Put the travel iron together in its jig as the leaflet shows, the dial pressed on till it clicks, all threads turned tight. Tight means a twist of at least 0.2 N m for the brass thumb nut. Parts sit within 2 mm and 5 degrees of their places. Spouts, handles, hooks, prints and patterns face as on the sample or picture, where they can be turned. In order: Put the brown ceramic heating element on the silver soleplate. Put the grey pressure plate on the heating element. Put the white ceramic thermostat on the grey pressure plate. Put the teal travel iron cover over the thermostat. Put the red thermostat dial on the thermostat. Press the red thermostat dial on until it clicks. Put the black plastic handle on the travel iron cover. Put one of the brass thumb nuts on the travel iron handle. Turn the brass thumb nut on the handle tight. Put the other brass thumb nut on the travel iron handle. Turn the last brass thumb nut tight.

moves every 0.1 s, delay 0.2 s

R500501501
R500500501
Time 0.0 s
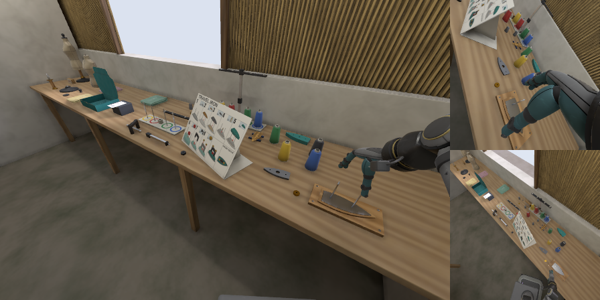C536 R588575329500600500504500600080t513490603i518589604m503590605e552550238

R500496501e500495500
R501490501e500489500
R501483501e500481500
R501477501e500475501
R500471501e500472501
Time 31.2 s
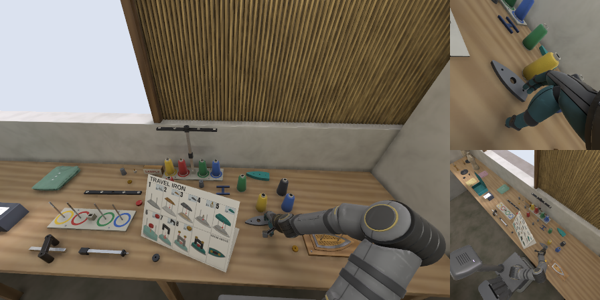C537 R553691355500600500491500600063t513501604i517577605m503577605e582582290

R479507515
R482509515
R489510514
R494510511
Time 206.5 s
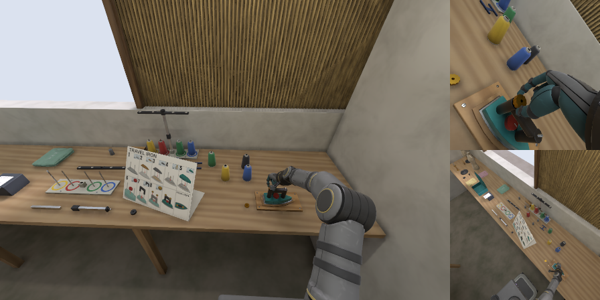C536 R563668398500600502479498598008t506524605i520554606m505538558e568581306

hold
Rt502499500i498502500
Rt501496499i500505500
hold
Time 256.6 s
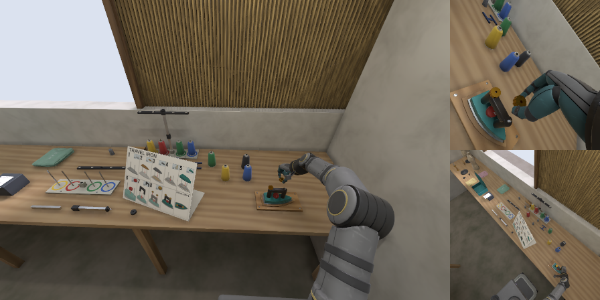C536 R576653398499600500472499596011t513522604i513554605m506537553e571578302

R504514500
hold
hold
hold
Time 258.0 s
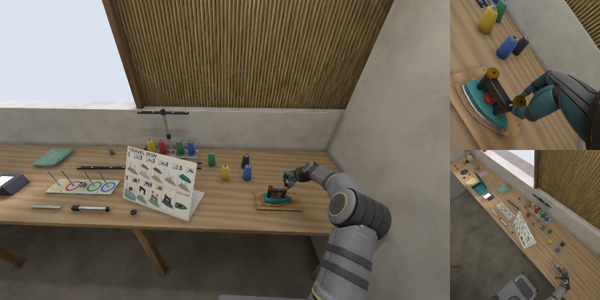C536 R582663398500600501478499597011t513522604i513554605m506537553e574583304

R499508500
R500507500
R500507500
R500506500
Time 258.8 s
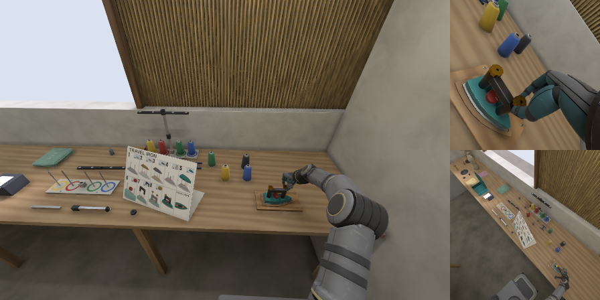C536 R581666398500600501478499597011t513522604i513554605m506537553e575584305

R500504500
hold
hold
hold
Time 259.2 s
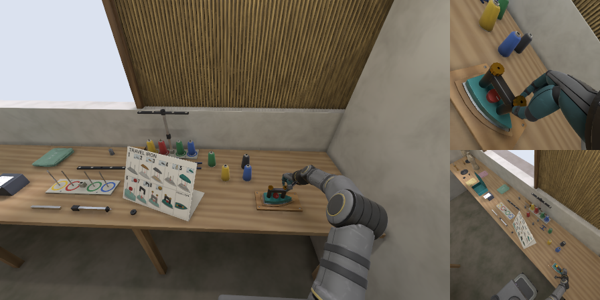C536 R581668398500600501478499597011t513522604i513554605m506537553e575585305

Rt500501499i500500499m500500501
Rt500495500i500505500m500500502
Rt497496500i504504500m500500503
Rt491499500i509501500
Rt486504500i513496500m500500502
Rt487507500i512494500m500500502
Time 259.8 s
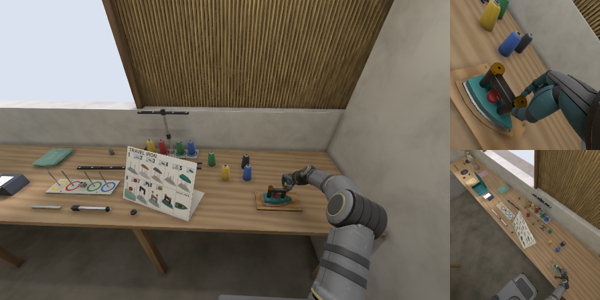C536 R581668398500600501478500597016t512519604i514558605m506537555e575585305

Rt494508500i506492500
Rt504511499i498489498
Rt510514499i492485496m500500501
Rt513510499
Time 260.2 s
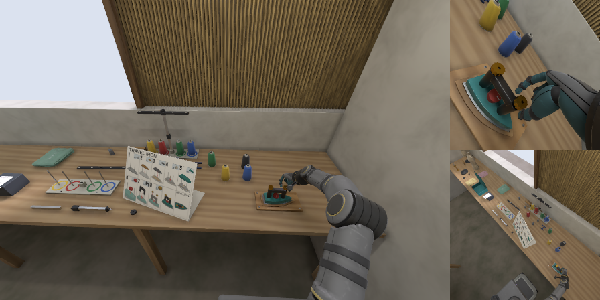C536 R581668398500600501478500597009t498524604i528553605m506537557e575585305

R500501500
Rt512510498i494491496
Rt512511497i493490495
Rt512512497
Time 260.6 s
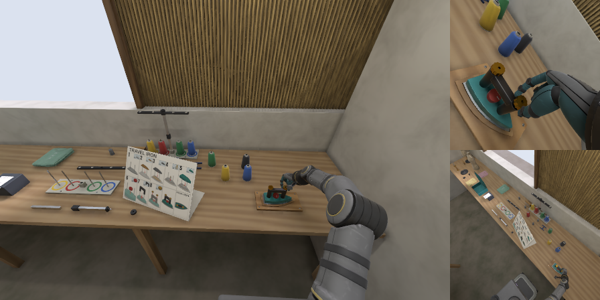C536 R581668398500600501478499597004t502525605i525548605m506537558e575585305

Rt512513496i494489495m500500501
Rt512514496i495488495
Rt511515495i495487495
Rt509516495
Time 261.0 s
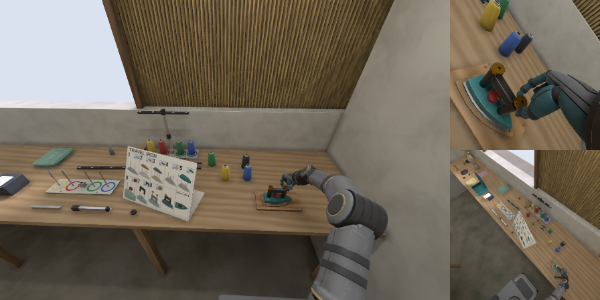C536 R581668398500600501478499597009t506523605i520552605m506537558e575585305

Rt503500499i496501500
Rt501498500i498503500
Rt500495500i499505500
Rt498496500i501503500
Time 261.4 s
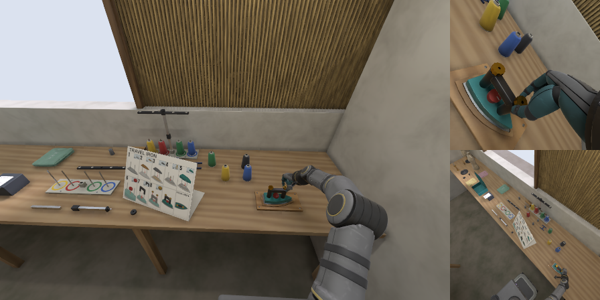C536 R581668398500600501478499597011t515522605i513554606m506537559e575585305

Rt492498499i506501499
Rt486503500i512497500
Rt485507500i514494500
Rt490508500i509493500
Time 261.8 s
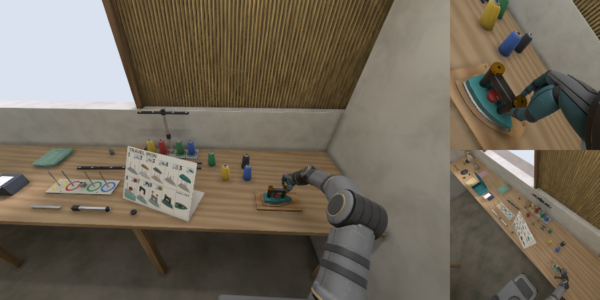C536 R582668398500600501478499597017t512517605i514558606m506537559e575585305

Rt499510499i501490498
Rt508513499i494487497
Rt511514498i492486495
Rt513509499i494489496
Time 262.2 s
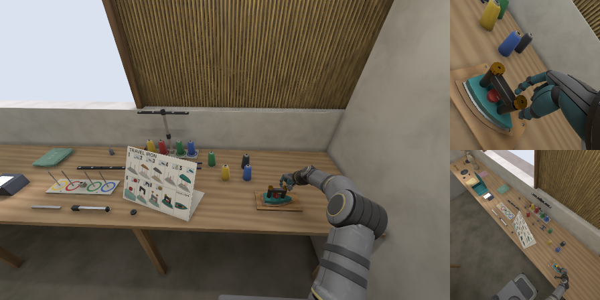C536 R581668398500600501478499597006t499525605i527551605m506537559e575585305

Ri494490496
Rt513510498
Rt512511497i493489495
Rt512512496
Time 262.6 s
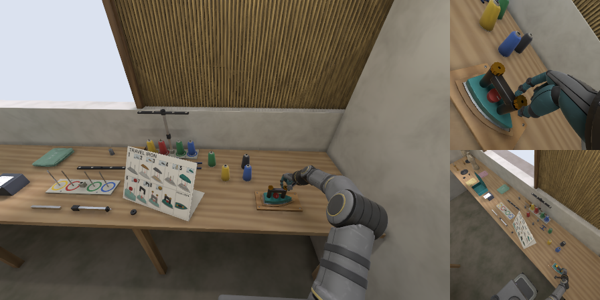C536 R581668398500600501478499597005t502526605i524549605m506537559e575585305

Rt512513495i494488494
Rt511515495i495487494
Rt510516495i496486495
hold
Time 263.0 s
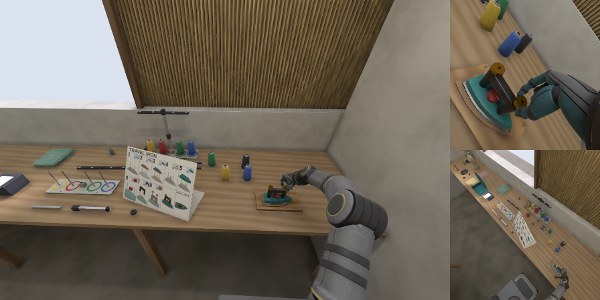C536 R581668398500600501478499597009t508523605i519552606m506537559e575585305

Rt502499500i497501500
Rt501496500i498504500
Rt500495500i499504500
Rt495497499i504503499
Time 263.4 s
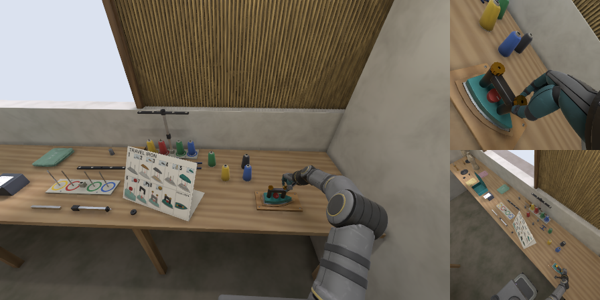C536 R581668398500600501478499597011t514522605i513555606m506537559e575585305

Rt488500500i510499500
Rt484505500i514495500
Rt487507500i512493500
Rt496510500i505491499
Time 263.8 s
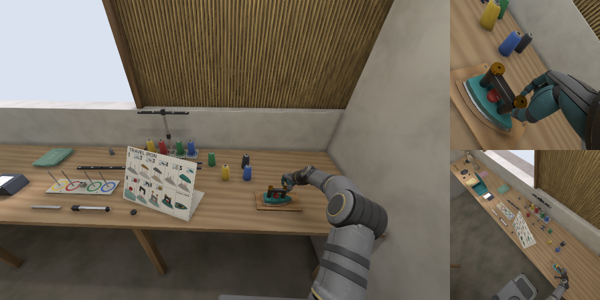C536 R581668398500600501478499597017t510518604i516558605m506537559e575585305

Rt505513499i497488497
Rt511515498i492486496
Rt513510499
hold
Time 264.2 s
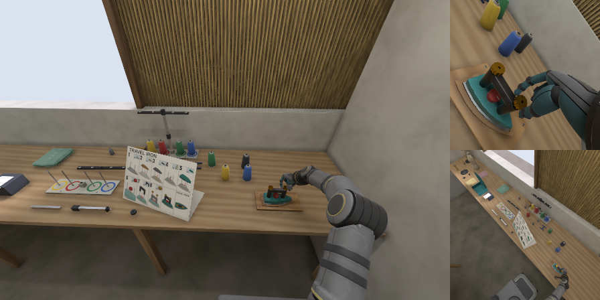C536 R581668398500600501478500597004t499526605i526549605m506537559e575585305

Rt512509498i494489495
Rt512510497i493489495
Rt513511496
Rt513512496i493489495
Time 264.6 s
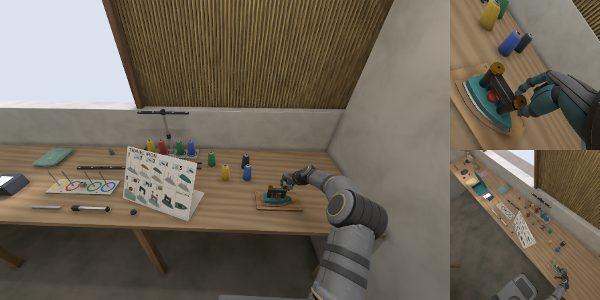C536 R582668398500600501478499597005t503526605i524550605m506537559e575585305

Rt512514496
Rt511515495i496486494
Ri498485495
Rt504500500i497500500
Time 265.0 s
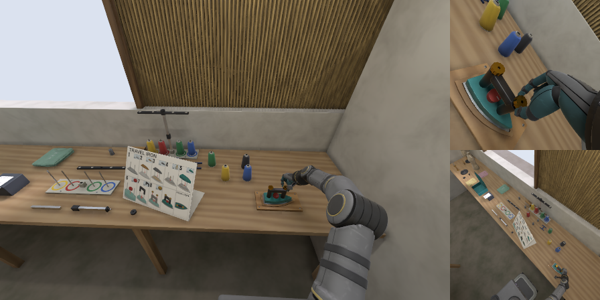C536 R581668398500600501478499597010t508522605i517553606m506537559e575585305

Rt503497500i498503500
Rt501495500i499504500
Rt497496499i501503499
Rt491499499i507501499
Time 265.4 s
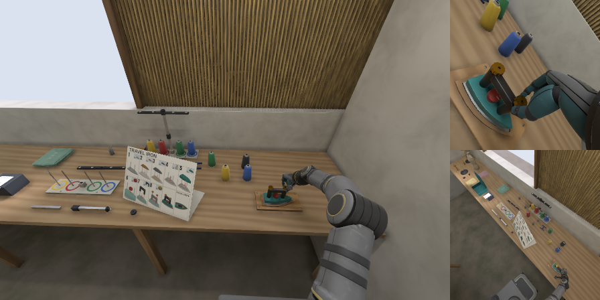C536 R581668398500600501478499597013t514521605i513556606m506537559e575585305

Rt486504500i513497500
Rt486507500i514494500
Rt491508500i508492500
Rt501511499i500489498
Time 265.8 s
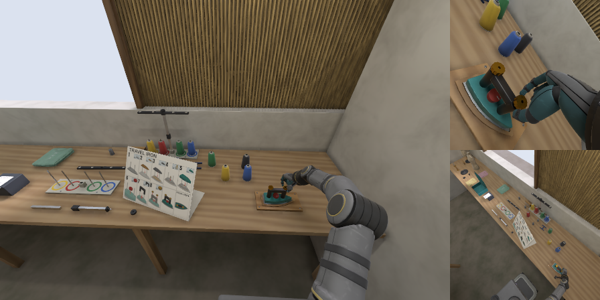C536 R581668398500600501478500597016t507518604i519558605m506537559e575585305

Rt509514499i493486497
Rt512514498i492486495
Rt512509499i493490496
Rt512509499
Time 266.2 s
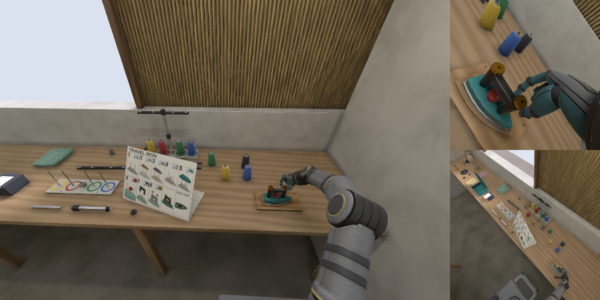C536 R582668398500600501478500597003t500527604i526548605m506537559e575585305

Rt513509498
R500502500t513511497i494489495
Rt513512496i494489495
Ri493488495
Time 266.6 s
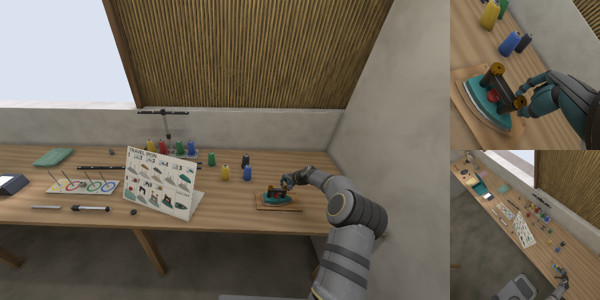C536 R581668398500600501478499597005t503525605i523550605m506537559e575585305

Rt512514495
Ri496486495
Rt509516495
Rt504498500i498502500
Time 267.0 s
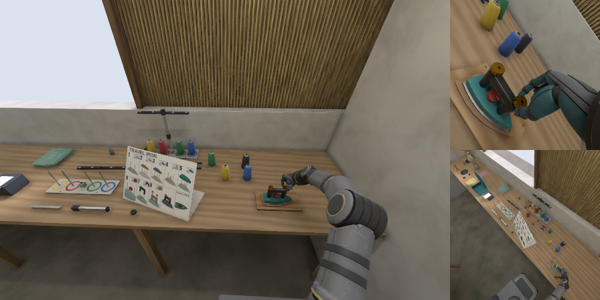C536 R581668398500600501478499597010t509522605i516553606m506537559e575585305

Rt502496500i499505500
Rt500496500
Rt494497500i505502500
Rt487501500i511498500
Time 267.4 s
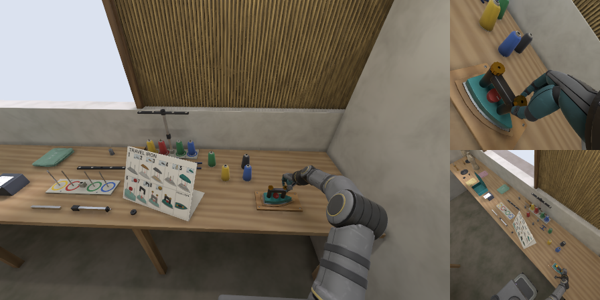C536 R581668398500600501478499597014t514520605i513557606m506537559e575585305

Rt484505500i514494500
Rt488508499i510493499
Rt497510500i503491499
Rt507513499i496488497
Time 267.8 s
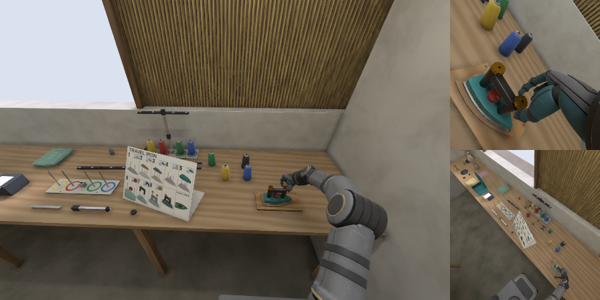C536 R581668398500600501478500597015t503519605i522557606m506537559e575585305

Rt511515498i492485495
Rt513509499i494489496
Ri494490496
Rt513509498i494490496
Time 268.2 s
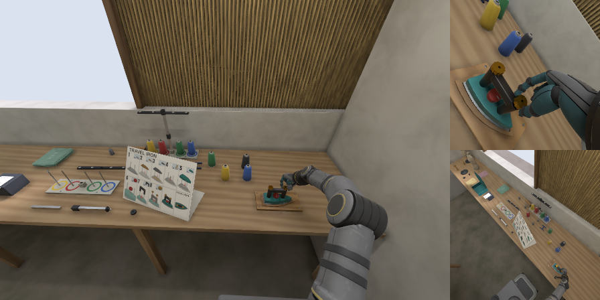C536 R582668398500600501478500597002t500528604i525548605m506537559e575585305

Rt512510497i493490495
Rt513512496i493489495
Ri494488495
Rt512514496i495487495
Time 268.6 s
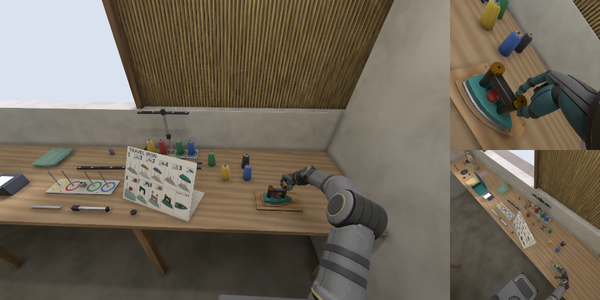C536 R581668398500600501478499597006t503525605i523550605m506537559e575585305

Rt511515495i496486495
hold
Rt504499500i497501500
Rt502496500i499504500
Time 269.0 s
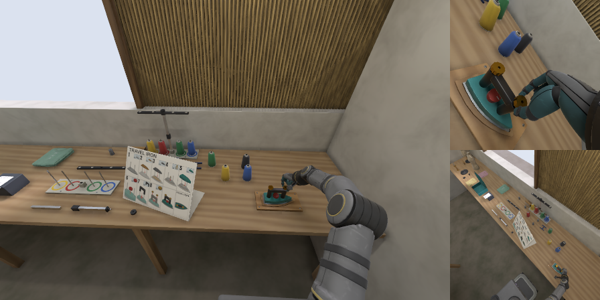C536 R581668398500600501478499597011t510522605i515554606m506537559e575585305

Rt501496500i500505500
Rt497497499i503503499
Rt490500499i509500499
Rt485504500i513496500
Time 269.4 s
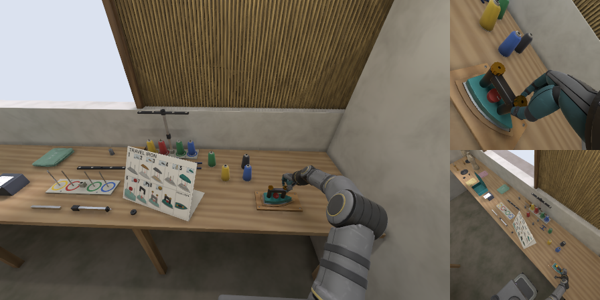C536 R581668398500600501478499597015t514519605i512557606m506537559e575585305

Rt486507500i513494500
Rt493509500i506492500
Rt503512499i498489498
Rt510514498i493485496
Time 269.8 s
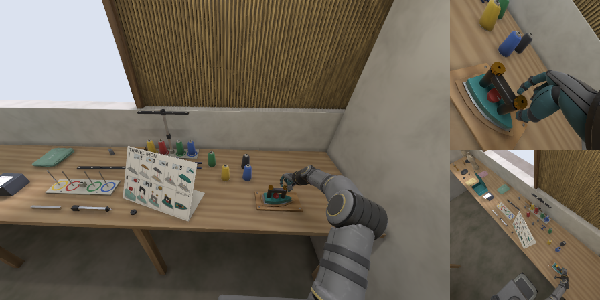C536 R581668398500600501478500597013t501521605i525556605m506537559e575585305

Rt513510499i493488496
hold
Rt512509499i493490496
Rt512510498
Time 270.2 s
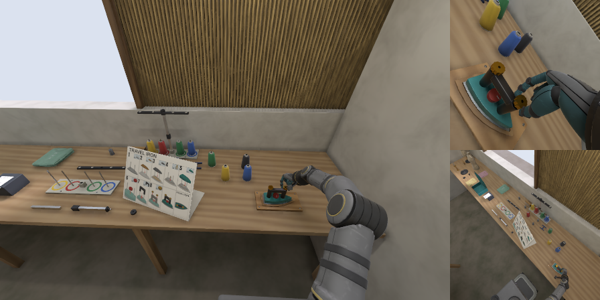C536 R582668398500600501478499597003t500527604i525548605m506537559e575585305

Rt513511497i494489495
Rt513513496i494489495
Rt513514495
Ri495487495
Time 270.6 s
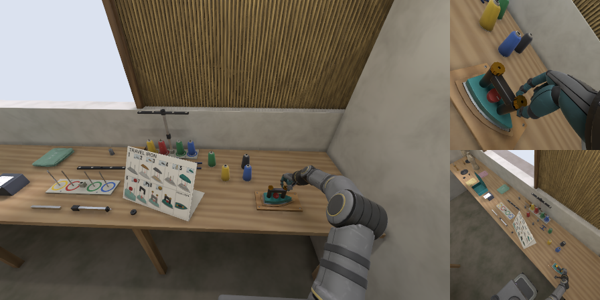C536 R581668398500600501478499597007t504524605i522551606m506537559e575585305

Rt510515495
Rt505500500i496500500
Rt503498500i498503500
Rt502496500i498505500
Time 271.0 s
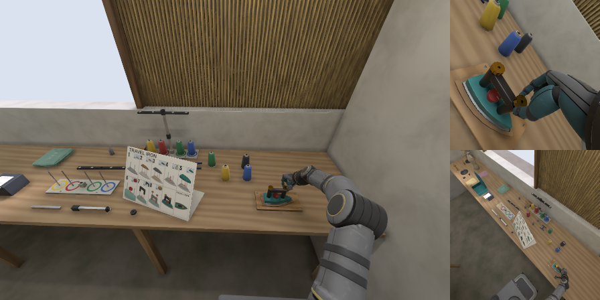C536 R581668398500600501478499597011t511522605i515554606m506537559e575585305

Rt499496499i500503499
Rt493498499i506501499
Rt487502500i512497500
Rt485506500i514494500
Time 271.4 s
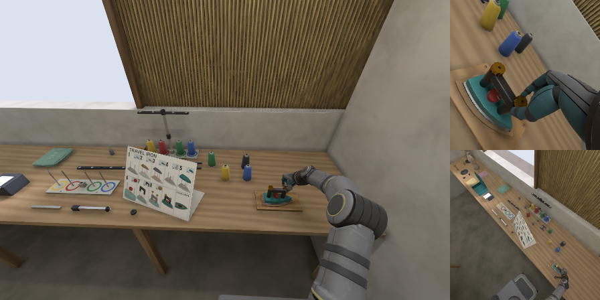C536 R581668398500600501478499597016t514519605i512558606m506537559e575585305

Rt490508500i510493500
Rt499511500i502490499
Rt508514499i495487497
Rt511515498i491485495
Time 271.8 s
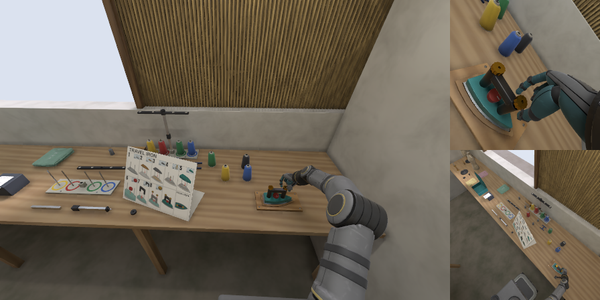C536 R581668398500600501478500597011t499522604i527554605m506537559e575585305

Rt512509499i493490496
Rt512509499
Rt513510498i494490496
Rt513511497i494490495
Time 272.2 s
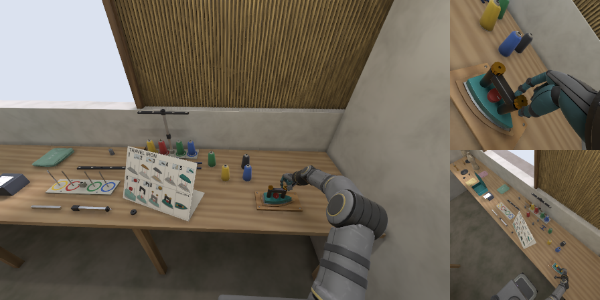C536 R581668398500600501478500597003t501527605i524548605m506537559e575585305

Rt512512496i493489495
Rt512514495
Rt511515495i495487495
hold
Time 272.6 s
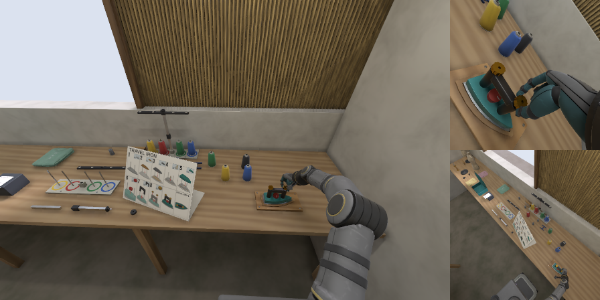C536 R581668398500600501478499597009t506523605i520552606m506537559e575585305

Rt507516495
Rt501499500i498502500
Rt500496500i498505500
Rt499495500
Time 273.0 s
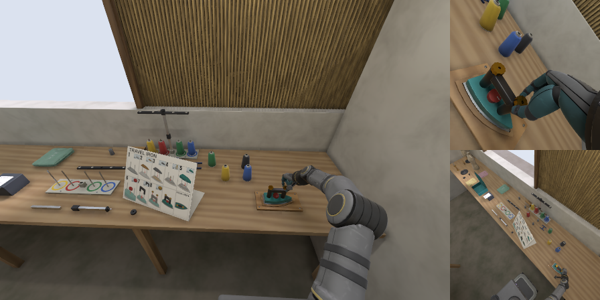C536 R581668398500600501478499597011t515522605i514554606m506537559e575585305

Rt495497499i504503499
Rt488500499i510499499
Rt484505500i514495500
Rt486507500i512494500
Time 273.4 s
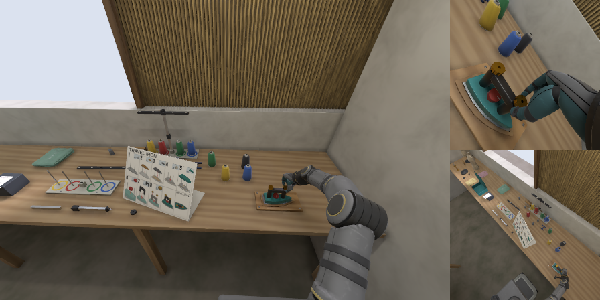C536 R582668398500600501478499597017t514518605i513558605m506537559e575585305

Rt495509500i505492500
Rt505513499i497488498
Rt511515498i492485496
Rt513510499
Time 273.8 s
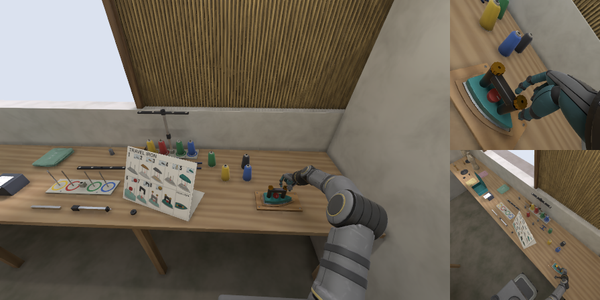C536 R581668398500600501478499597009t498523605i527553605m506537559e575585305

hold
Rt513509498i494490495
Ri493490495
Rt513511496
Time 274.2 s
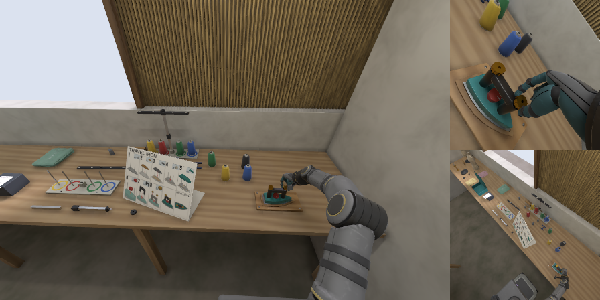C536 R581668398500600501478499597004t502526605i525549605m506537559e575585305

Rt512513496i493489495
Rt511514495
Rt510515495i495486495
Rt509516495
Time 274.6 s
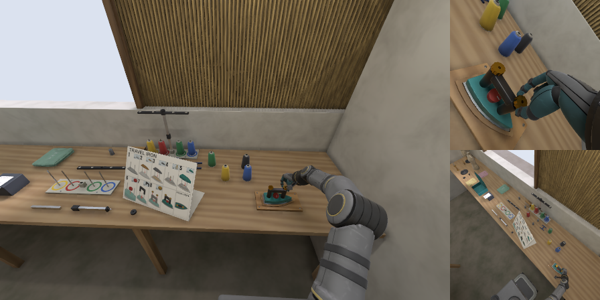C536 R581668398500600501478499597009t507523605i520552606m506537559e575585305

Rt503500500i497501500
Rt501497500i499503500
Rt500495500i500505500
Rt497497499i502503499
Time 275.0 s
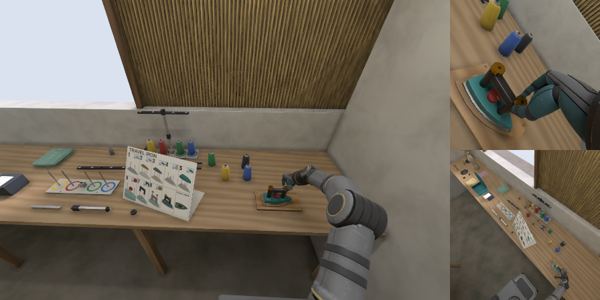C536 R581668398500600501478499597011t515522605i512555606m506537559e575585305

Rt491499499i508501499
Rt486503500i513496500
Rt485507500i513493500
Rt492508500i508492500
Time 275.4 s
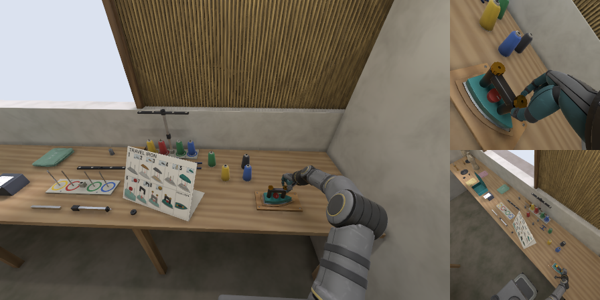C536 R581668398500600501478499597017t512518604i515559605m506537559e575585305

Rt501511499i500490498
Rt509514499i493487497
Rt511514498i492486495
Rt512509499i493490496
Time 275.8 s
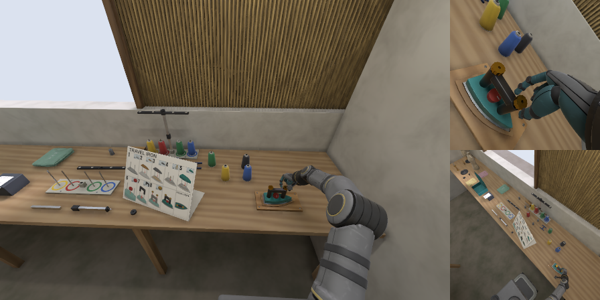C536 R581668398500600501478499597005t499525604i527550605m506537559e575585305

hold
Rt513510498
Rt512511497i494489495
Rt512513496i494489495
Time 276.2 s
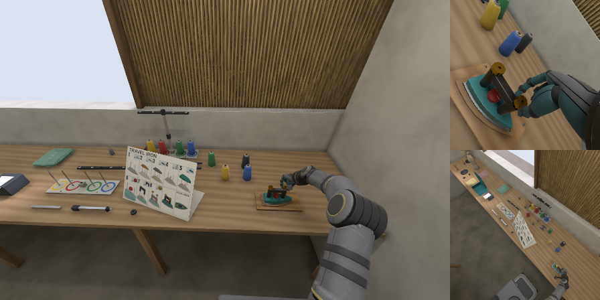C536 R581668398500600501478499597005t502525605i524549605m506537559e575585305

Rt512514496i494488495
Rt511515495i495487495
Ri496486495
Rt508516495
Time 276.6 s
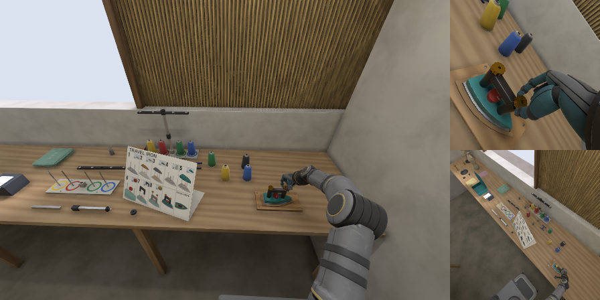C536 R581668398500600501478499597009t508523605i519553606m506537559e575585305

Rt502498499i497502499
Rt501495500i499505500
Rt498495500
Rt493497500i505502500
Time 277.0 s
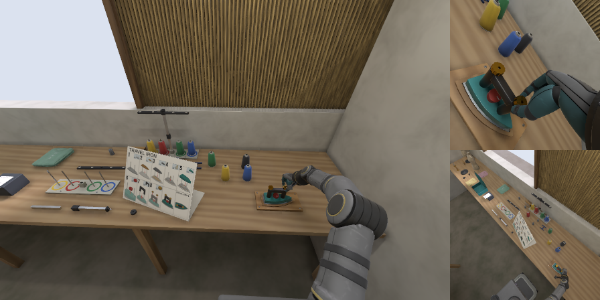C536 R581668398500600501478499597011t515522605i513555606m506537559e575585305

Rt487502500i511498500
Rt485506500i514494500
Rt489508500i511493500
Rt497510500i503491499
